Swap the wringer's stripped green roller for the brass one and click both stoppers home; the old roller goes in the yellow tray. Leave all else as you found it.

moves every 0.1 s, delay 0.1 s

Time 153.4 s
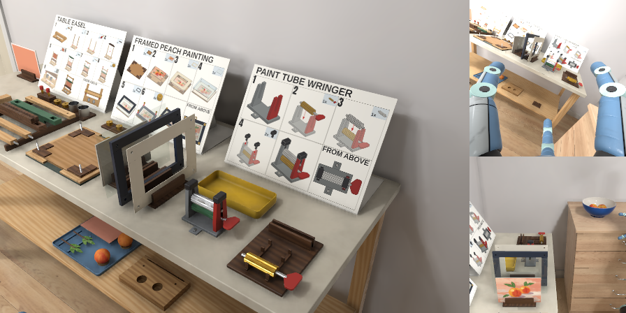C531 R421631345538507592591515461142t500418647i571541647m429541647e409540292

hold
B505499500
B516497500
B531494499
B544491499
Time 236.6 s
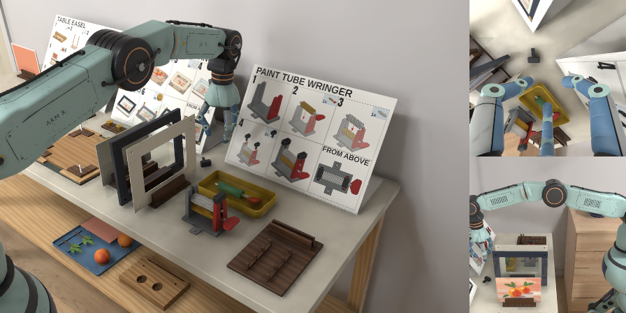C531 R490645523497600495598502481054t500465647i530517647m470517647e447567452

R475522513
R483524507500499500500
R490521502500498500500
R496517499500498500500
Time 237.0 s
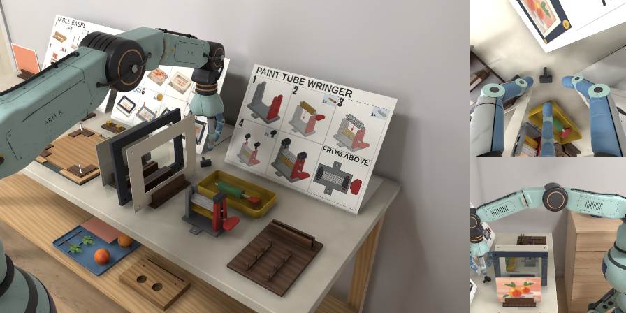C531 R481654527497600495598502479054t500465647i530517647m470517647e442569456

R499510499
R500504500501499500500
R500501500
hold
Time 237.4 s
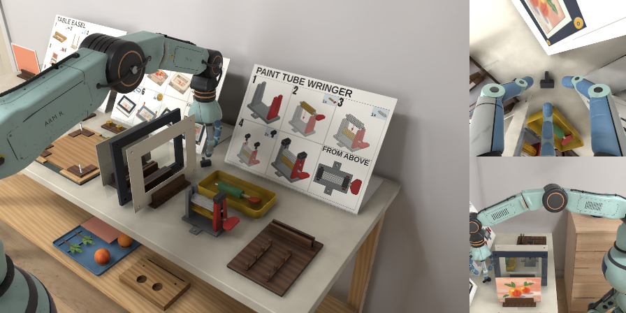C531 R480659527497600496598502482054t500465647i530517647m470517647e442570457

hold
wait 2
R500506498
R499513497499499501500
R499518498
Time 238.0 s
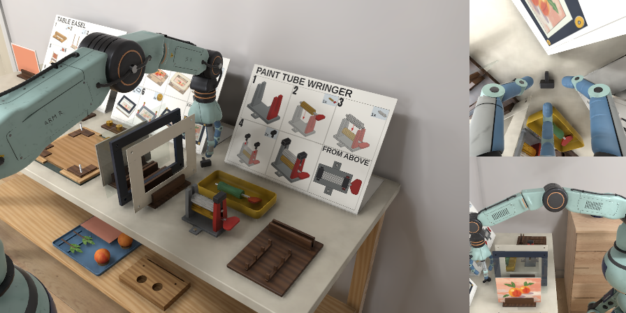C531 R480660527497600496598502482054t500465647i530517647m470517647e442570456

R500519499
R500516499
R500511499t500506500i494497500m505497500
R500507499t500512500i489494500m511494500
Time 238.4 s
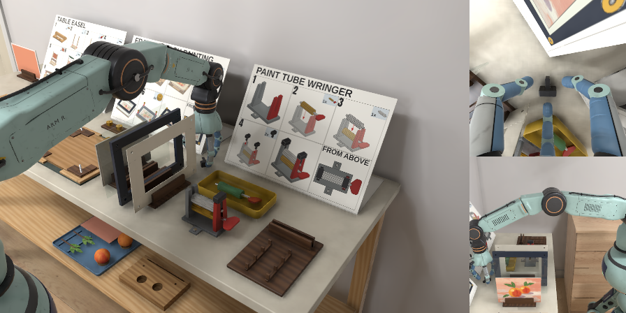C531 R480667526496600495598503482054t500465647i530517647m470517647e443574457

R500504500t500512500i489494500m511494500
Rt500512500i489494500m511494500
Rt500512500i489494500m511494500
Rt500504499i495497498m505497498
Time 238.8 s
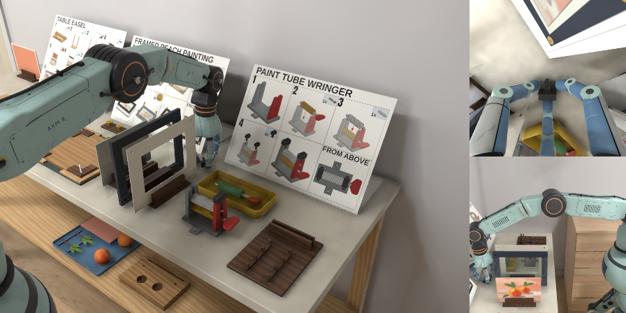C531 R480669526496600495598503482028t500478647i519511647m481511647e443576457

Rt500512493i484491490m517490490
Rt500521486i473485479m529483478
Rt500525484i469485476m534480472
Rt500522486i472490480m534479471
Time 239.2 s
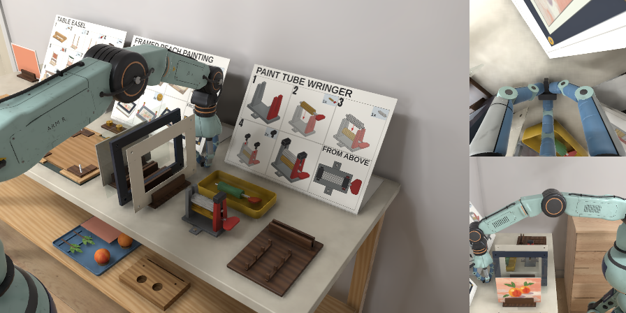C531 R480669526496600495598503482014t500486645i512504644m484509646e443576457

Ri472491481m533479472
Rt500521487i472492481m532478472
hold
Ri471493481
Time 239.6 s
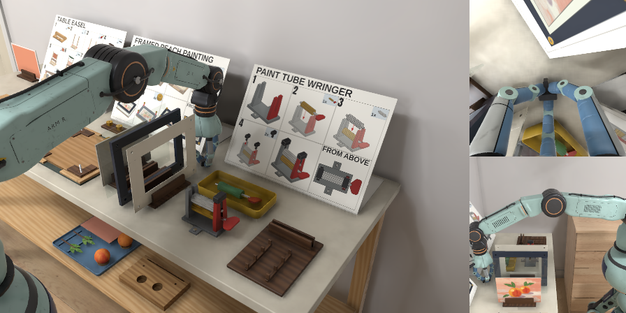C531 R480669526496600495598503482011t500488644i511502643m486510646e443576457

hold
R500499500
R500492500i471494480m532477471
R501483500
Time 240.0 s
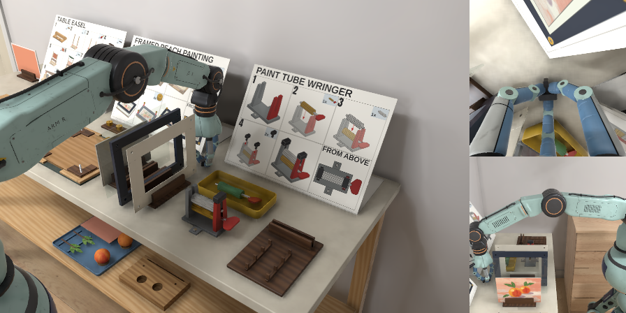C531 R480669526496600495598503482011t500488644i511502643m485510646e443575457

R504476499500499500500i471495481m532477472
R508473497
R518476491499499500500
R529482484499498500500i470496481m531477472
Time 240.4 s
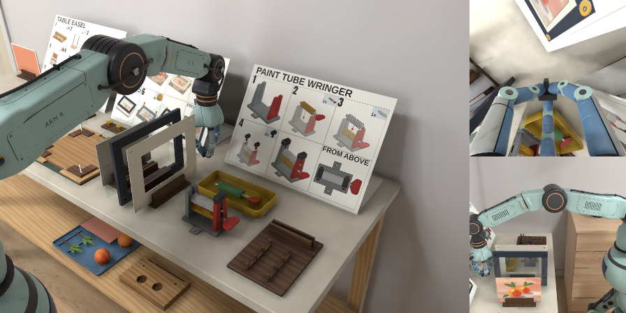C531 R482660525496600495599503483011t500488644i511503643m485509646e443570456

R534487477500497500500
R535490471500496500500
R532491465500495499500t500520488i471497482m532477472
R529494460499494499500
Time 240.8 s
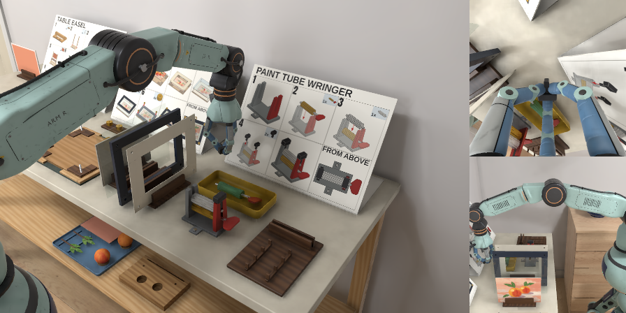C531 R496653516497600495599503488011t500488644i510503643m484509646e449566450

R526494457499492499500
R524496456499492499500i471498483m532476471
R522496455500492499500
R522496455500492499500
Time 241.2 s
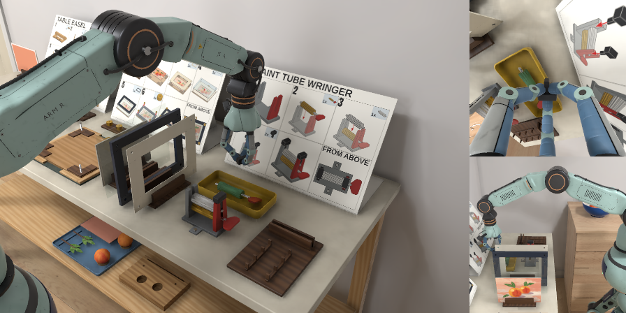C531 R506651500498600494600501497011t500488644i510503643m484509646e455554441

R522496454499492499500
R522497454499492499500
R522496455499492499500t499520488i473498483m534478470
R523496456499492499500
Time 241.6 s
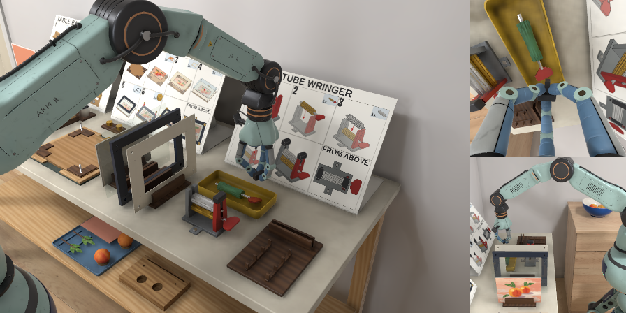C531 R518649477501600494599500511011t500488644i509504643m482507646e458545430

R523497455499491500500
R522498457499492500500t499519488i474499484
R518502463499494499500
R515508469499495499500
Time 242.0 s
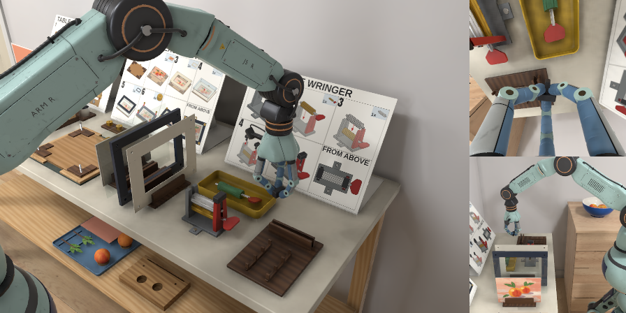C531 R528648458502600494597499524011t500488644i509504643m482507646e462541421

R512514475500496499500
R510518481500497500500t499519489i474499485m535478469
R507517487t499519489
R505513492499499499500t499518489m536479469
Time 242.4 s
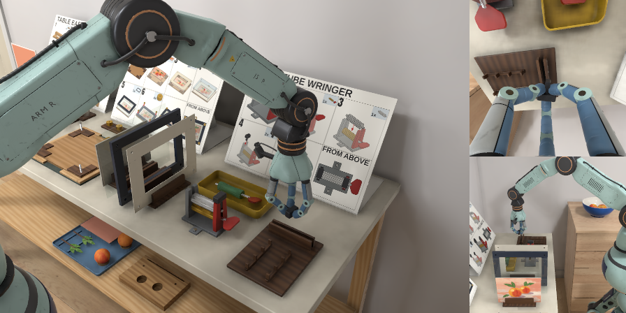C531 R533653446503600494595499530011t500488644i509505643m482507646e466543416

R502507496t499518489
R500504498t499518488i475499485
Rt499518489
Rt498518489i475500485m536479468
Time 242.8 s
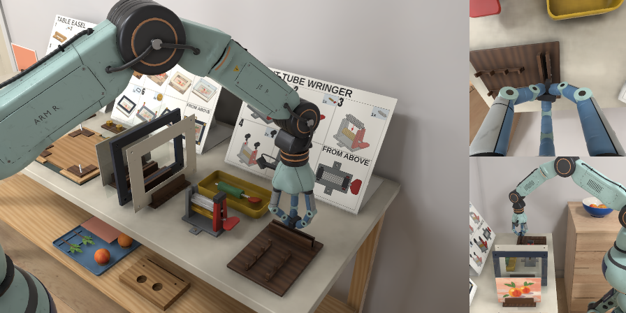C531 R535657444504600493595498531011t500488644i509505643m482507646e468545416

Rt498518489i475500486
Rt498518489
Rt498517489
Rt498517490
Rt498517490
Rt498517490i475501487
Rt498517490
R500501500501498501500t498517490
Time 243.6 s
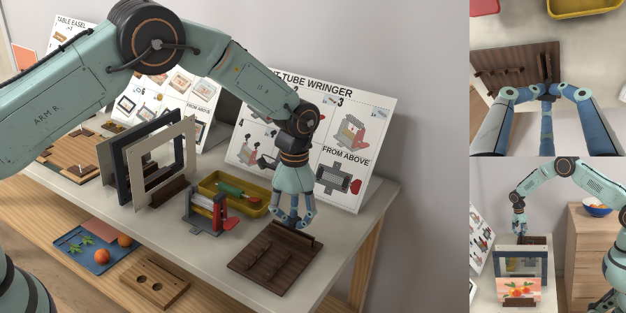C531 R535657444504600493595498531011t500488644i509505644m483508646e468545416

R500502500500496501500t498517490m536479467
R500502499500496501500t498517490i476501487
R500502500500495501500t498517490m537479467
R501503500500495501500t498517490
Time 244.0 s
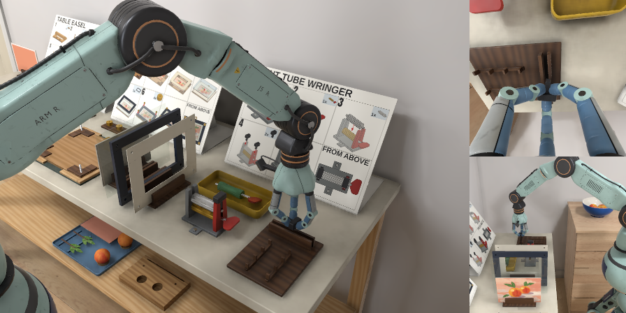C531 R535658443503600494594499535011t500488644i509505644m483508646e468545416

R500503500500495501500t498516490
R500502499500495501500t498516490
R500502499500495501500t498516490
R500504499500496501500t497516490
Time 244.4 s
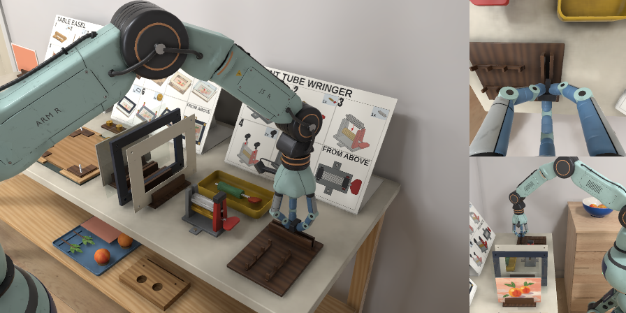C531 R535659443502600494591501542011t500488644i509505644m483508646e469546416

R500504499t498512493i483497491m530483477
R500503500500499500500t499504498i494500497m512493494
R500503500t500499500i501501500m499500500
Rt500497500i502502500m497501500
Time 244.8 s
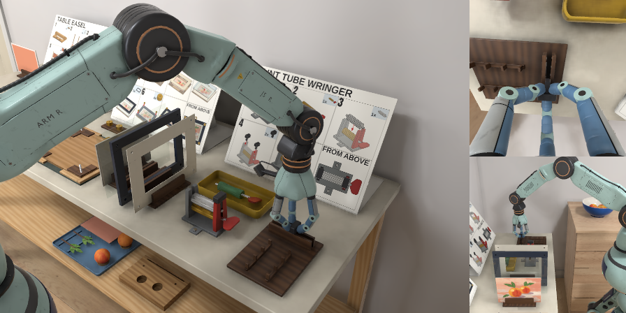C531 R535661443502600494589501545012t500487644i510504644m483508646e469547416

Rt500496500i504503500m496502500
Rt500483501i517511502m488508500
Rt500481502i517511502m488509500
Rt500487502i513508502m494505500
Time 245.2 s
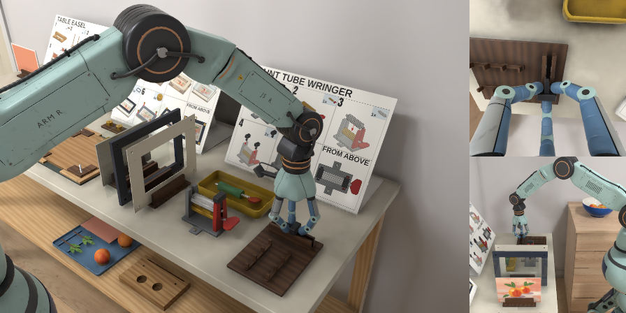C531 R535661443502600494589501546026t500480645i516509645m477512646e470548416

Rt500496501
Rm502499500
hold
Rm501500500
hold
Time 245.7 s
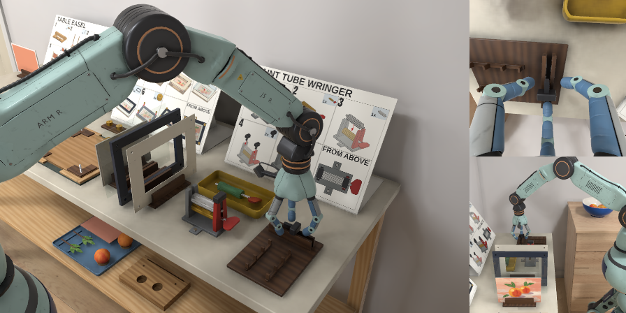C531 R535661443502600494589501546049t500467647i528516646m471516646e470548416

R500499500i499500500
R500492500t500506498i493496498m507496498
R500486501t500501500i499500500m501500500
R500486501500498499500t500507498i492495497m509495497
R500489503502495499500t500498501i502501501m498501501
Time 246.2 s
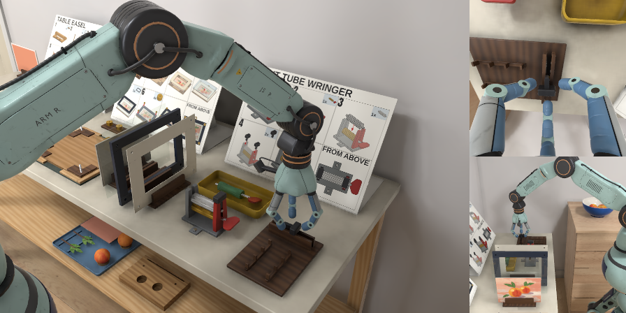C531 R535657443502600494589501546043t500470646i525515646m475515646e469546416

R500492505504490498500t500498501
R501494507506486496500
R501495508506484496500
R501496508506483496500
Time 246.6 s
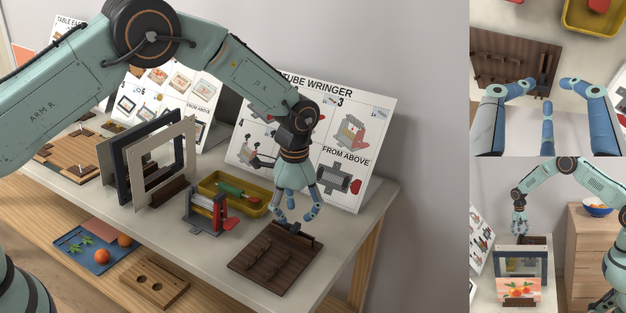C531 R535654446507600501580494560045t500469647i526515646m474515646e466541414

R502497508507484496500
R501498507507485496500
R501499506505488497500
R500501504503492498500
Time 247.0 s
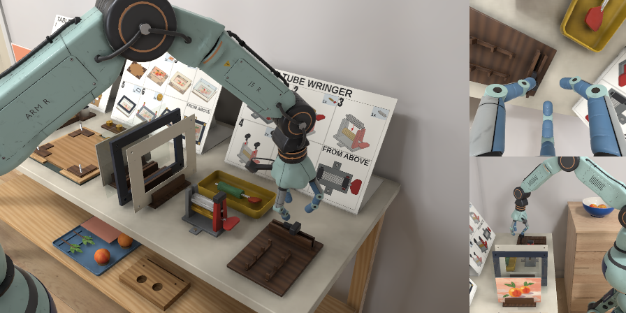C531 R536653449511599512565484575045t500469647i526515647m473515646e465538413

R500505503502496499500
R500508501
R500508500
R500505500
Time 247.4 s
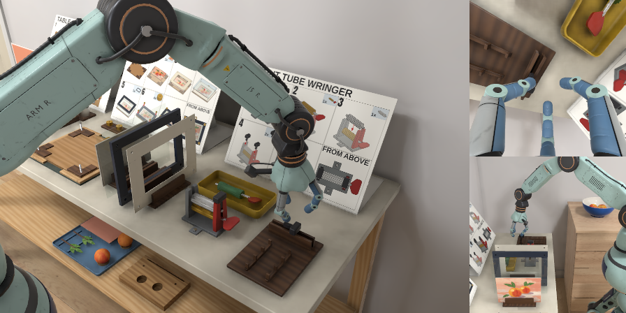C531 R536655451512598516558481579045t500469647i526515647m473516646e466539413

R500504500
R501505500
R501506500
R500506501
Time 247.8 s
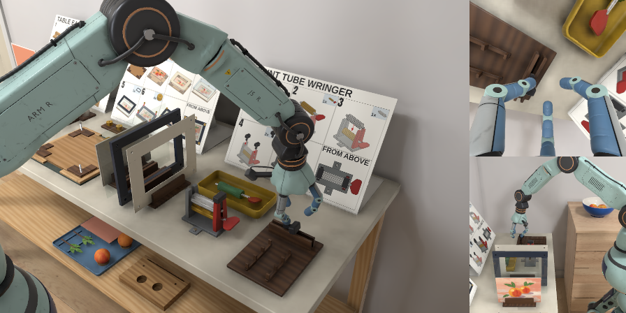C531 R536657451511598516559481579045t500470646i526515647m473516646e466540413

R500508501
R499505502
R497503502
R495501503
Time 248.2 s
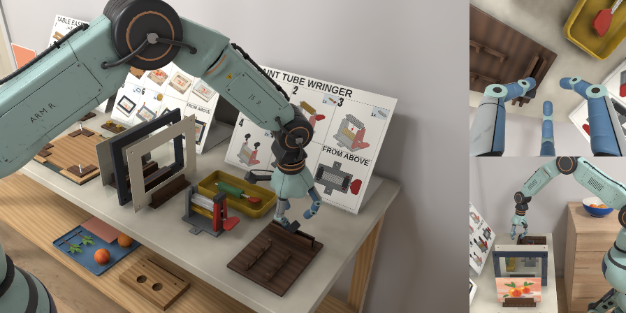C531 R536659451511598516559481579046t500469647i526515647m473516646e467542413

R495500503
R495500503
R496498503
R497495503
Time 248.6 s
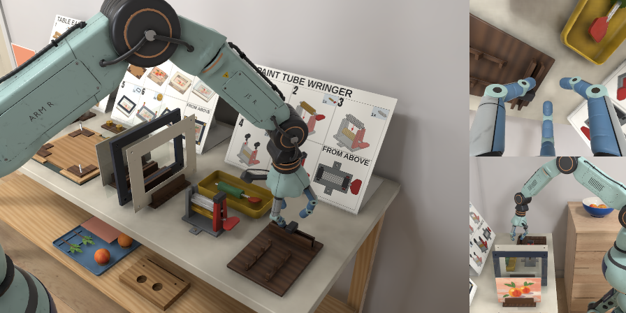C531 R533660452512598516559481579046t500469647i526515647m473516646e466541414

R498492502500499500500
R499491501
R500494500
R500496500t500505500i496498500m504498500
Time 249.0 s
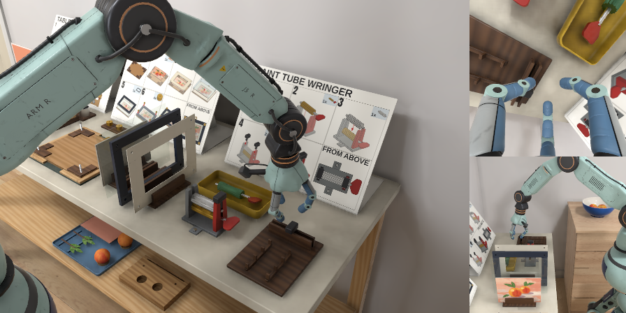C531 R533657453512598516558480579046t500469647i526515647m473516646e465539414

R500492499
R500487498499500501500t500502500i499499500m501499500
R500490492496500503500t500507498i491495497m509495497
R499496487494500505500t500501500i499499500m501500500
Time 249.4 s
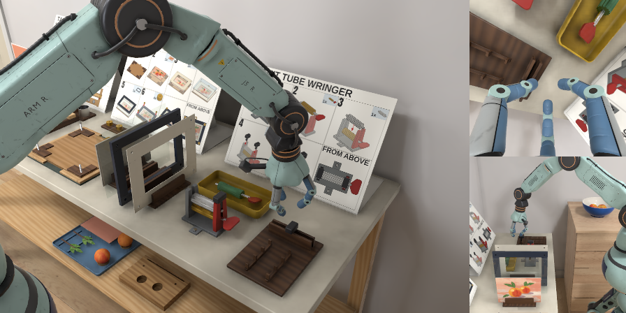C531 R533653453511598515558481579038t500473647i523514647m476514646e464537413

R499500484492501506500t500506498i492495497m507496497
R499502484492501506500t500498501i503501501m497501501
R500502487493500505500i503502501
R500502490495500504500
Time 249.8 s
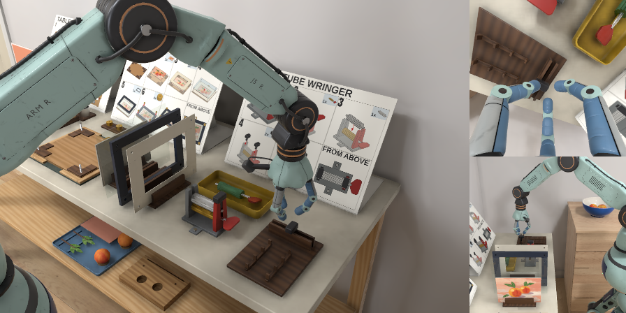C531 R532652445502600504560496580030t500477646i519511645m480511645e465539413

R499502494497500503500
R500500498t500499500
hold
R500500500
hold
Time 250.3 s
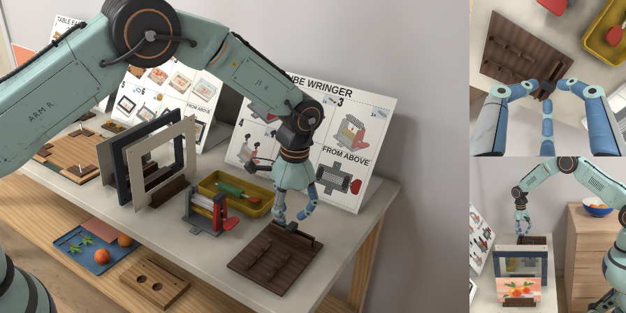C531 R532653443499600500560501580036t500474647i522513646m477513646e467541413

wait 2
R502507498
R505515496499500499500
R504518497
R502516499t500505500i497498500m503498500
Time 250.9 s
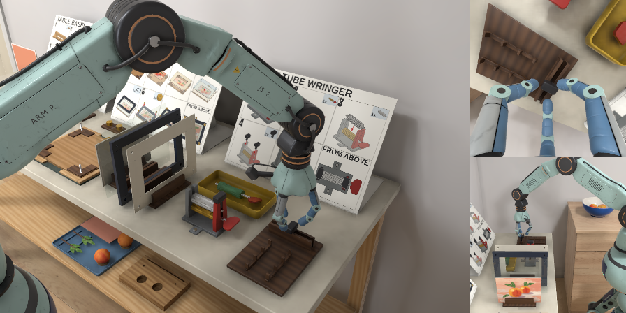C531 R533656442499600499560501580036t500474647i522513646m477513646e468543413

R501510499
R500505499t500505500i496498500m503498500
Rt500505500i496498500m503498500
Rt500505500i496498500m503498500
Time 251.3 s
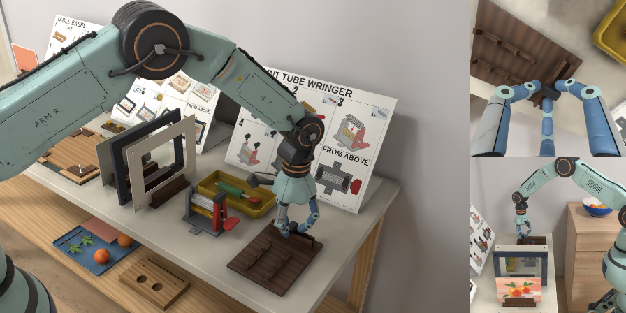C531 R533661442500600499560501580028t500479647i519511646m480511646e470546414

R500500501t500505500i496498500m504498500
Rt500505500i496498500
Rt500501500i496498500m504498500
R500500500t500505497i494496497m506497497
